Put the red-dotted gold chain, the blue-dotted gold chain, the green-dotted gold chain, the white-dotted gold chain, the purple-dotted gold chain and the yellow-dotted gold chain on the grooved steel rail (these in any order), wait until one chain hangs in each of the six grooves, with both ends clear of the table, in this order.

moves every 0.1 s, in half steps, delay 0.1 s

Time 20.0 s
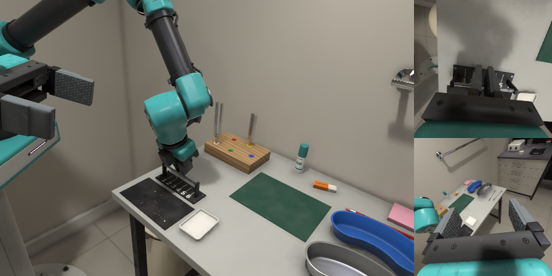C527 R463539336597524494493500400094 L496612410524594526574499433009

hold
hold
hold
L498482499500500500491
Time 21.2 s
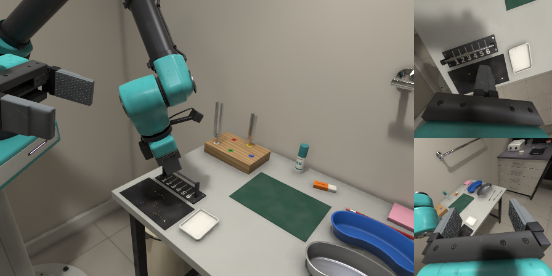C527 R463539336597524494493500400094 L489601389532594509523501403000

L486524431498566503500
L490530431499566502500
L495536435499562502500
L502548446498558503500
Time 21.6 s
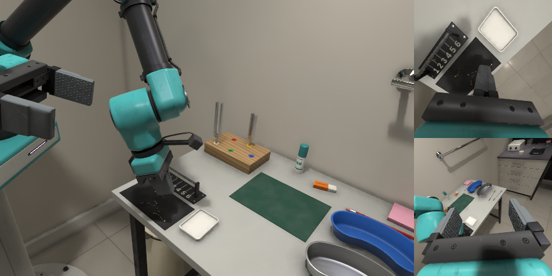C527 R463539336597524494493500400094 L487608374531595493474501403000

L508552462499550502500
L511542483499536502500
L510528499499522502500
L508514506500510500500
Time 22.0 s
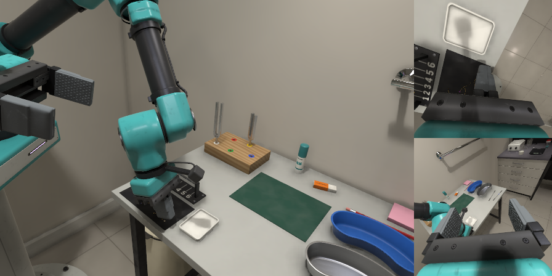C527 R463539336597524494493500400094 L489617369526595484448500414000

hold
L500500500
hold
L500500500500500500510
L502504501500500500509
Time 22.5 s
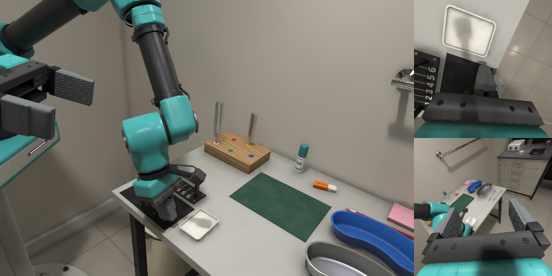C527 R463539336597524494493500400094 L489617369526595484447501415000

L502508501
L500510500
L500508500
L500508500
